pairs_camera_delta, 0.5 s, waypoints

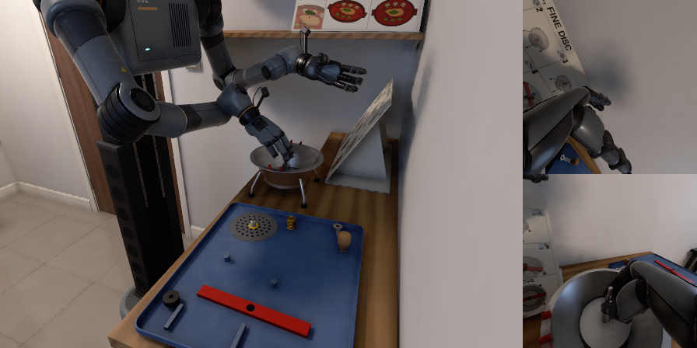R 71 -58 888, 50 70 50, 38 34 -86, 6, tips 17 35 123, 24 58 124, 6 57 125, -14 43 56. L 206 -278 792, 8 29 -95, -91 -36 -19, 96, tips 17 13 122, 29 -106 123, 6 -107 125, -18 -107 121. Base. Camera 467, -1 -89 -45

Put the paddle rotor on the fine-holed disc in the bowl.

R: position x=+0 y=+1 z=+1 rotation rx=+0.1 ry=+0.0 rz=+0.0 grip=+22 thumb thumb_x=+0 thumb_y=-13 thumb_z=+0 index index_x=+1 index_y=+12 index_z=+0 middle middle_x=+0 middle_y=+13 middle_z=+0 ring ring_x=+0 ring_y=-1 ring_z=+5 | L: position x=+0 y=+0 z=+0 | base forward=+0 left=+0 turn_left=+0.0
